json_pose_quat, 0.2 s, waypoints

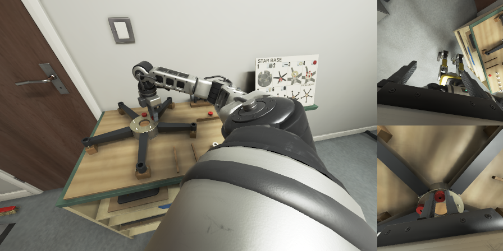R 458 -397 82, 0 1 -100, -94 34 0, 23. L 296 235 485, 0 0 -100, 0 -100 0, 110. Base. Head -60 42. Camera 82 -73 450, 37 -64 -67, -87 -50 0
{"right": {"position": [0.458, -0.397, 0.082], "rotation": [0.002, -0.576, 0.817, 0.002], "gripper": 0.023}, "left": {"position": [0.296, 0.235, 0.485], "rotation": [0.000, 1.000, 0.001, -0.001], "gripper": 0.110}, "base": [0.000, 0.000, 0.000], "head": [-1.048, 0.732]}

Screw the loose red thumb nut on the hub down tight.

{"right": {"rotation": [0.001, -0.565, 0.825, 0.001], "gripper": 0.000}, "left": {"position": [0.295, 0.234, 0.485], "rotation": [0.000, 1.000, 0.000, 0.000]}, "base": [0.000, 0.000, 0.001], "head": [-1.046, 0.732]}
